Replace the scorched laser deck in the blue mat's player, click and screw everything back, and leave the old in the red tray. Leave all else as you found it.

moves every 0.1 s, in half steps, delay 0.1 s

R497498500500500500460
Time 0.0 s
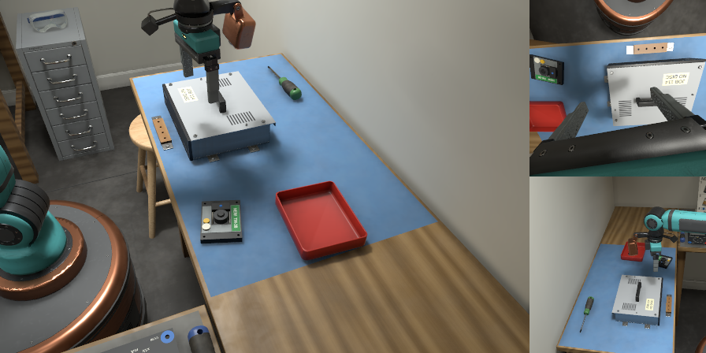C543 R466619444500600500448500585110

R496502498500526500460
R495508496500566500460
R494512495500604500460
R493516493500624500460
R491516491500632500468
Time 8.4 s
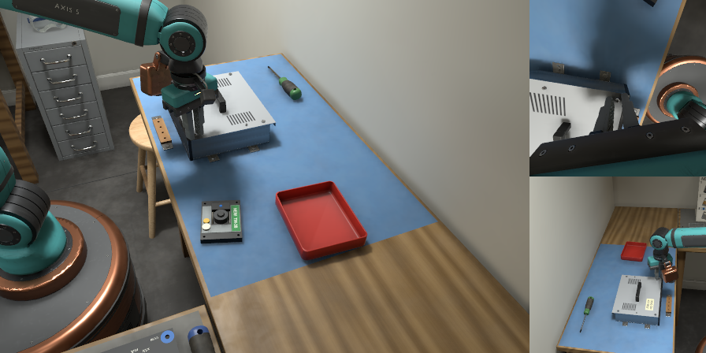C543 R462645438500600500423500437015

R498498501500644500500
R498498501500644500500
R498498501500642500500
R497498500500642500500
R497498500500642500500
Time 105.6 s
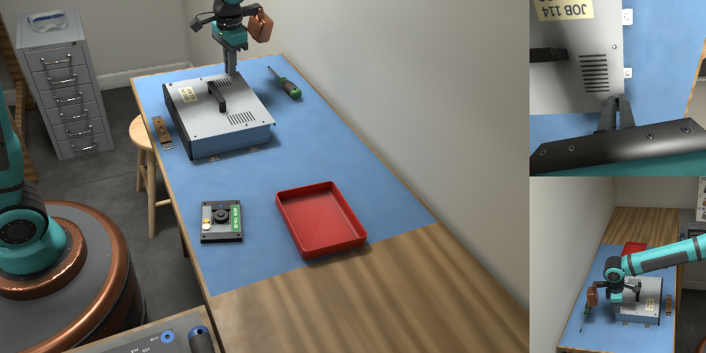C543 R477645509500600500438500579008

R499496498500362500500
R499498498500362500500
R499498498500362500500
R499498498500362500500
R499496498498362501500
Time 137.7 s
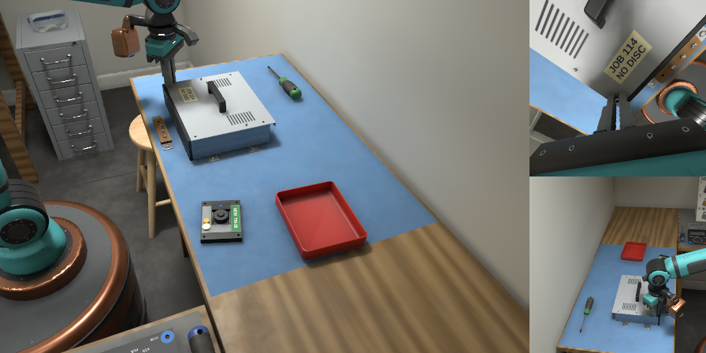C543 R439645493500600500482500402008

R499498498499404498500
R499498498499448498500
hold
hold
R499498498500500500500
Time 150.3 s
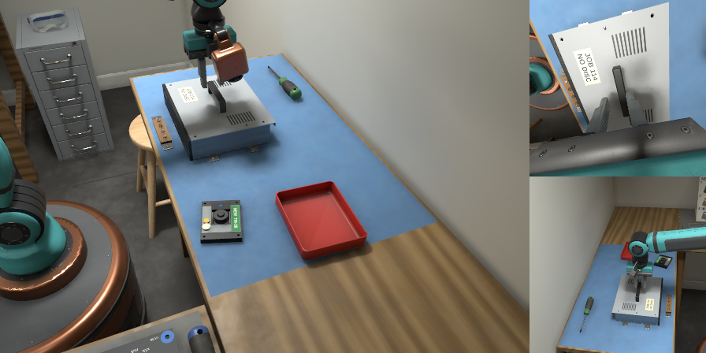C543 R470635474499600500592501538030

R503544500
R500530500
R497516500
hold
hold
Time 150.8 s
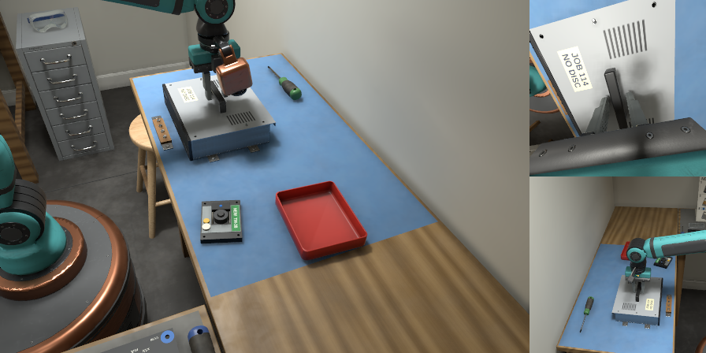C543 R471642474499600500592501538030

hold
R498498501500502500478
hold
hold
hold
R499494498
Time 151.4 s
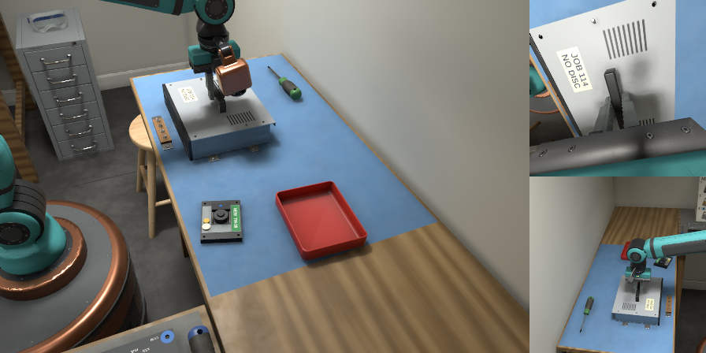C543 R471643474499600500593501538016

R499478498
R501460494
R511452475
R523454446
R542470411
R556484383499500498500
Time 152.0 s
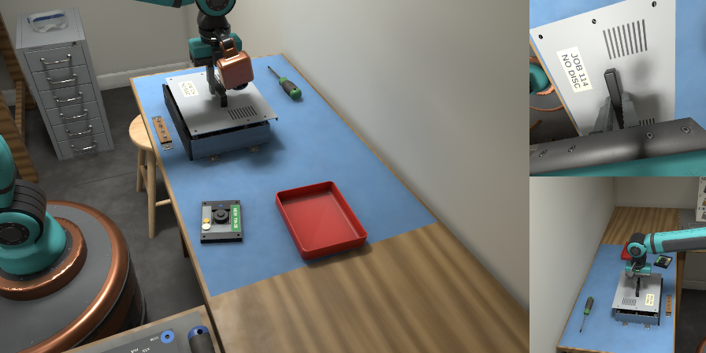C543 R473637470499600500593501537016

R565492365
R569496357499500498500
R568496355
R569496357
R569496357
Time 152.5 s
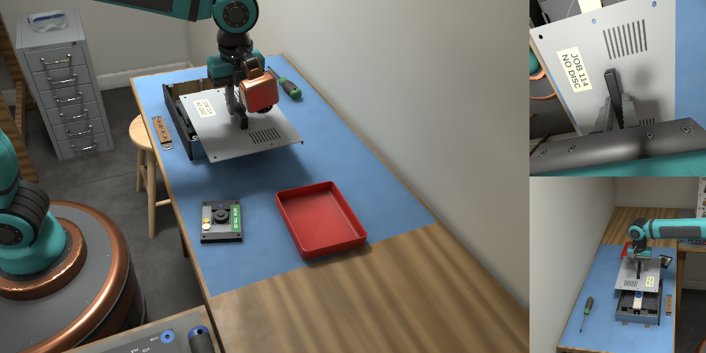C543 R486635444500600501593500538016

R569496357
R568496355
R568496355
R569496357
R569494357
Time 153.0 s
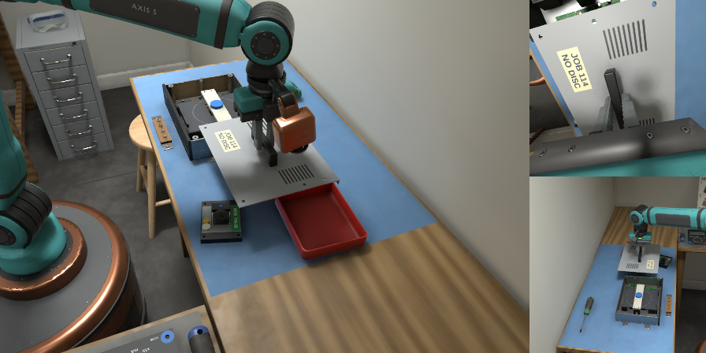C543 R500635416500600501593500538016

R569494357
R569494357
R569496357
R569496357
R569496357
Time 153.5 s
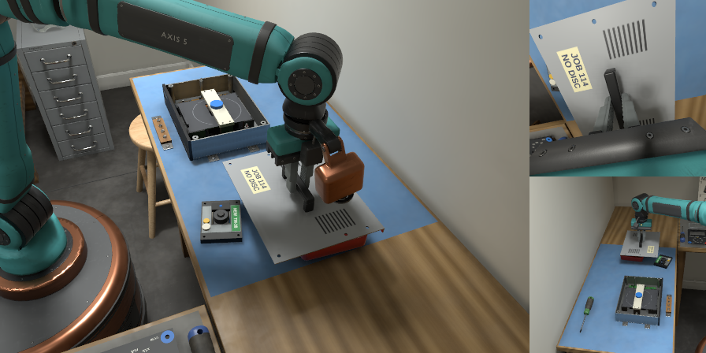C543 R516635383500600500593500538016

R569496357
R569496357
R571496358
R569496359
R567498361
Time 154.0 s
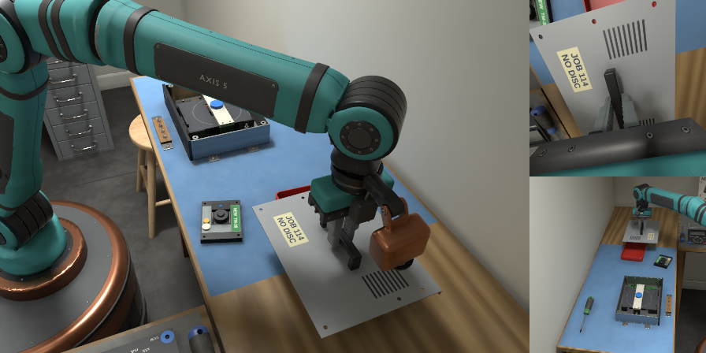C543 R531635353500600500593500538016

R563506368
R555520384500500497500
R540550419501500494500
R523576454503500490500
R507584483
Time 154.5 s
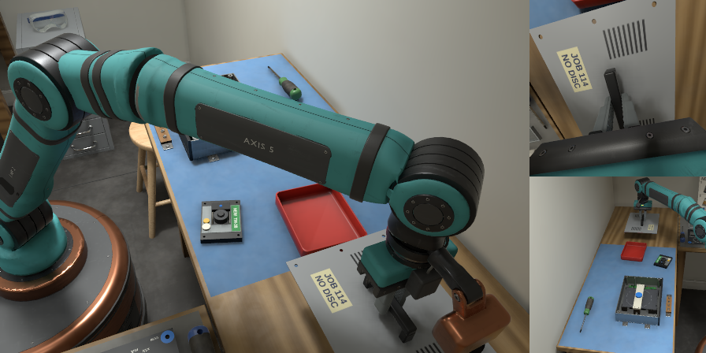C543 R544638328500600501593500538016

R500574497
R497554502
R498536501
R498518501
hold
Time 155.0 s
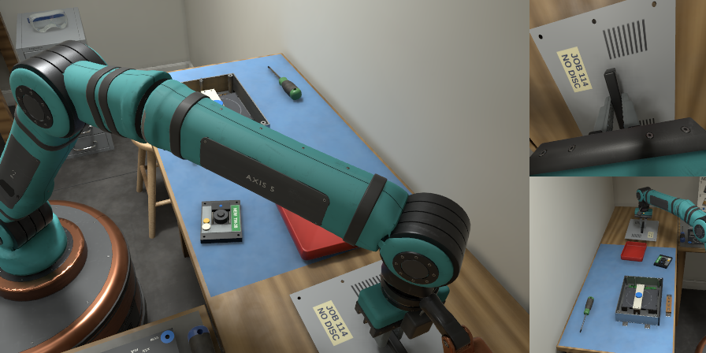C543 R546654324504600502593496538016

hold
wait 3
R497494502
hold
hold
R497496502500500500532
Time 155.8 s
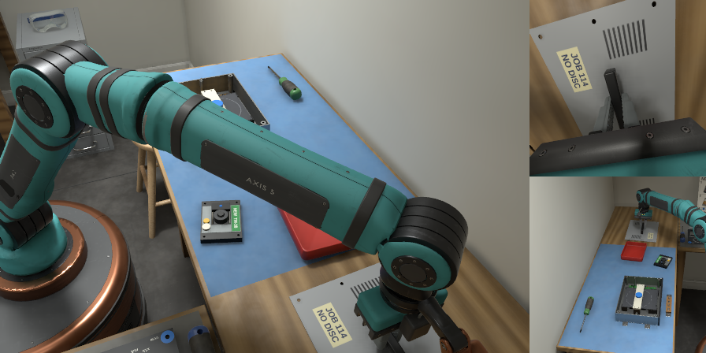C543 R546655324504600502593496538016

hold
hold
hold
R497486500
R497462500498500501500
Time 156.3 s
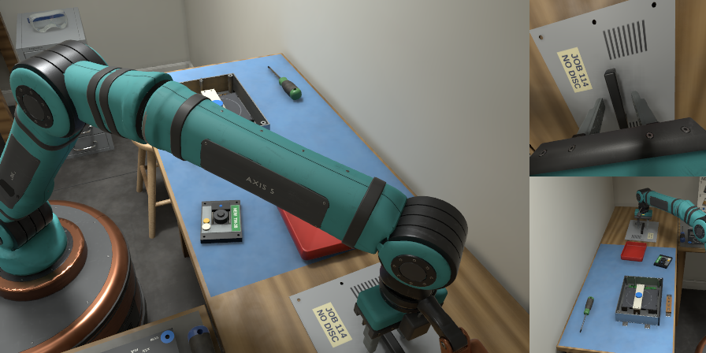C543 R546655325504600502593496538048

R492434506498500504500
R487414517497500507500
R474418543
R458440579498500504500
R441468614
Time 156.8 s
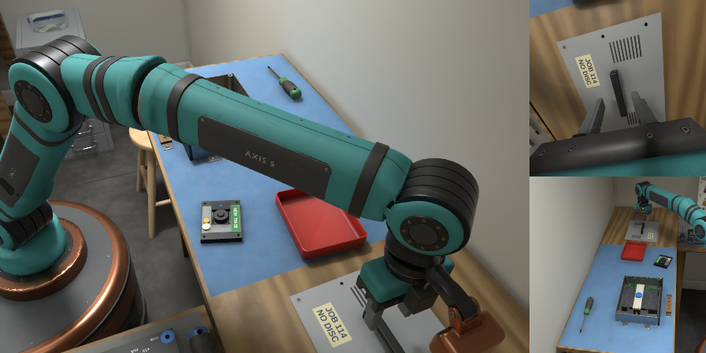C543 R544642328501600501593499538048

R431484633
R427494641
R425496642
R425498642
R426496644
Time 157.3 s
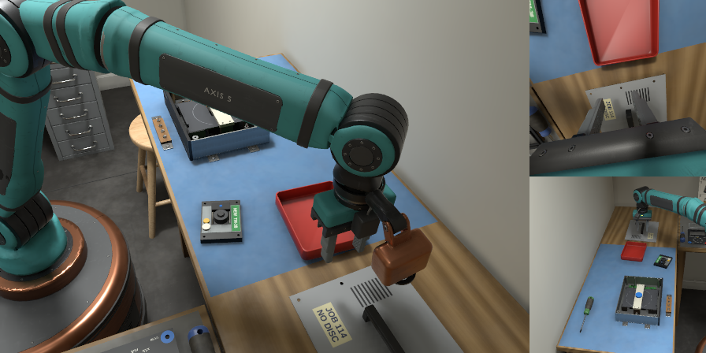C543 R530640356500600500593500538048

R425496642
R426496644
R426496644
R426496644
R426496644
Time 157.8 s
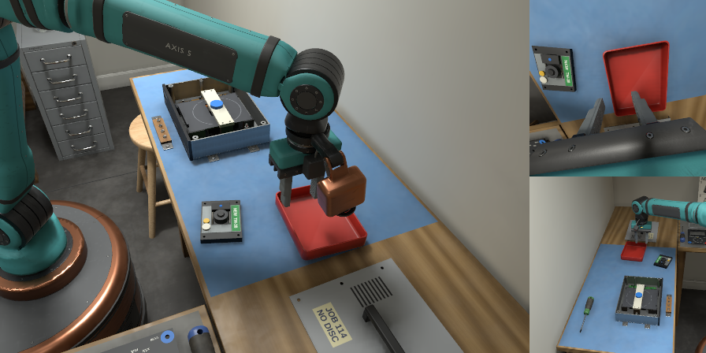C543 R514640387500600500593500538048

R425496642
R425498642
R427498641
R426498644
R426496644
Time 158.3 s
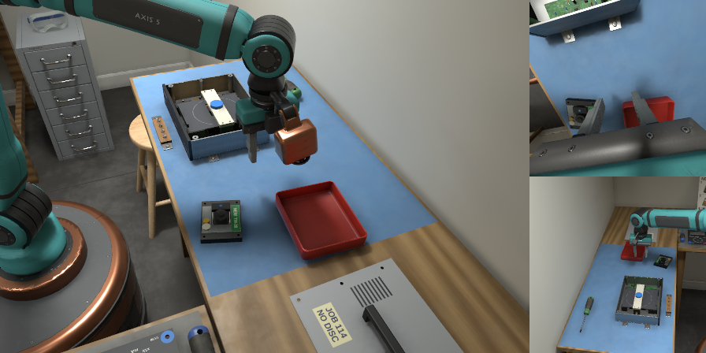C543 R499640417500600499593500538048

R426496644
R426496644
R428496643
R426496644
R428496643
